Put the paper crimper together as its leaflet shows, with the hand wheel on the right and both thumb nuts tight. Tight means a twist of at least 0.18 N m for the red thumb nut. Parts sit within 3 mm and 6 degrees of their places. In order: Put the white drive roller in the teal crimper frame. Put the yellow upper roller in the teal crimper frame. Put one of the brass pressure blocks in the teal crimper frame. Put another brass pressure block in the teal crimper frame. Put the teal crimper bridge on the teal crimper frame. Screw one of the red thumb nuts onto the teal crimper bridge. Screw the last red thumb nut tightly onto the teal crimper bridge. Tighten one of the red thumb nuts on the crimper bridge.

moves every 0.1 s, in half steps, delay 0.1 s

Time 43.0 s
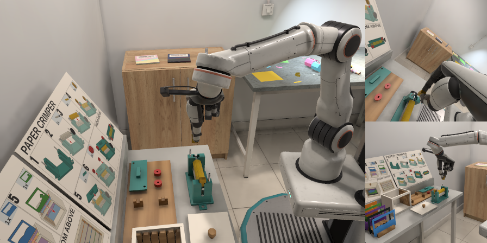C532 R510626435500600499493501600000t521552676i523580678m510564590r486560579l469559573e610556451

R503550502
R502522501
R503504502
R503498502499500502500
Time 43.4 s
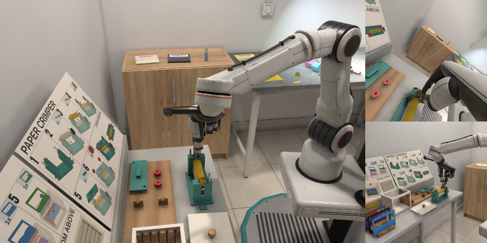C532 R511637436501600500494500600000t521552676i523580678m510564590r486560579l469559573e609557451

hold
hold
R499496502501500498500
R496498502504498498500
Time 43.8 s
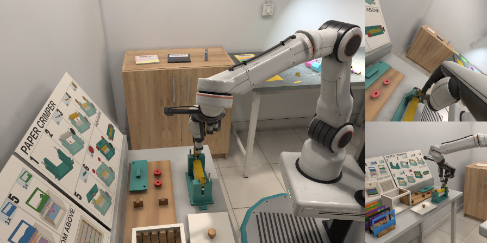C532 R512637436500600500494500600000t521552676i523580678m510564590r486560579l469559573e610556451

hold
R502504501501500498500
R502510501
R501516503
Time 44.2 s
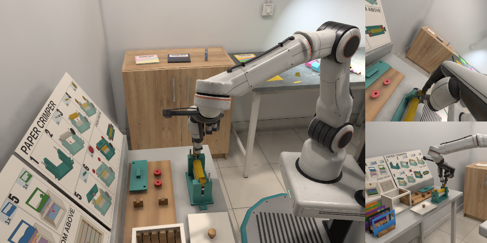C532 R511638436502600502493498600000t521552676i523580678m510564590r486560579l469559573e608557450

R502518504
R503516502
R502510501
hold
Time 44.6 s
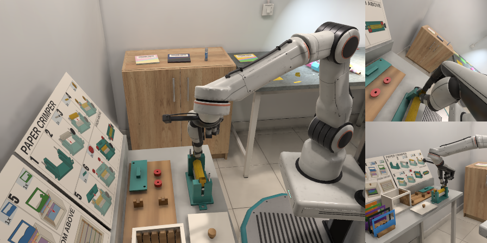C532 R511642436502600502493498600000t521552676i523580678m510564590r486560579l469559573e607557450

hold
hold
Rt501505499i501495499
Rt500501500i500499500
Rt500499500i500501500
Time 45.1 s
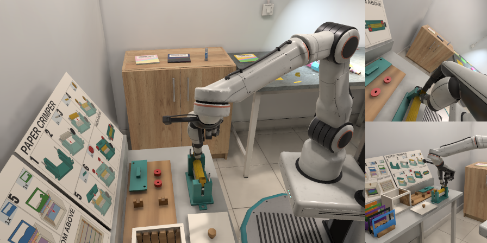C532 R511642436502600502493498600000t521552676i523580678m510564590r486560579l469559573e607557450

R502494501t500498500i500502500
R497474501t500498500
R488458500t500497500i499503500
R457476498t500492500i498509500m500498504r500500504l501498503
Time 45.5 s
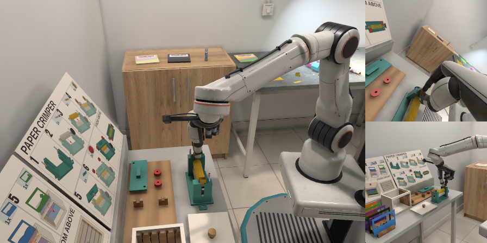C532 R511640436502600502493498600002t521549676i523582678m510564590r486560579l469559573e607557450

R423506497500498500500t500486500i498515499m500499505r500498505l500498504
R399524494t500483501i499518500m499499511r500496506l501497508
R397526493499498502500t500487500i500514500r500498508l500499505
R396528495498496503500m499501505l500500504
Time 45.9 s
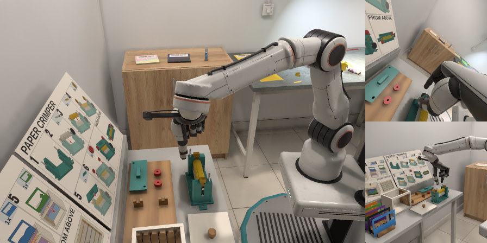C532 R499638435502600502492498600019t521538676i521594678m510562594r486559584l469557576e596563445

R396526495m500500503r500501505l501500502
R395526494497498505500m500500503r500500503l501500502
R400528493497498505500r500500503l501500502
R425528498m500500502l500500502
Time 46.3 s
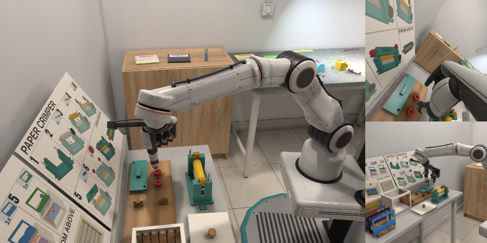C532 R473645433502600501491499600034t521529676i521605678m509562603r486557592l469556582e576577439

R452528500498498503500l500499502
R478516499l501499501
Rt500499500
R502498501
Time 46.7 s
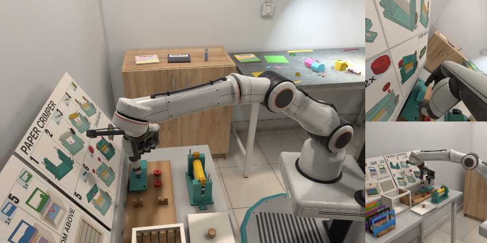C532 R462650432502600500490500600034t521528676i521605678m509562605r486557594l469556585e566589437

hold
hold
R499514502
R501530503
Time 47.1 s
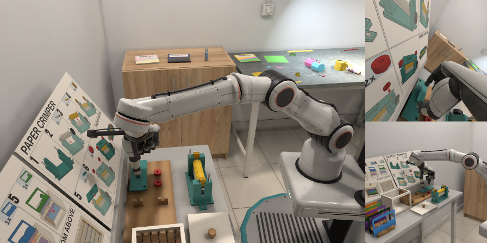C532 R462651432501600500490500599035t521528676i521605678m509562605r486557594l470555584e567588437

R501538503
R502530501
R502518501
hold
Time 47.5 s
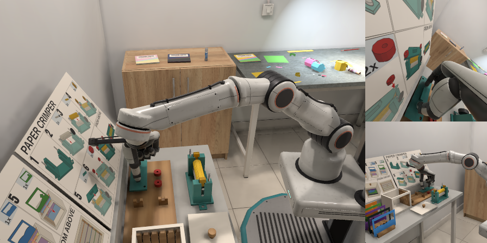C532 R461658432501600500490500599035t521528676i521605678m509562605r486557594l470555584e566588437

R504504500499498502500
hold
hold
R502502501t500502500i500498500
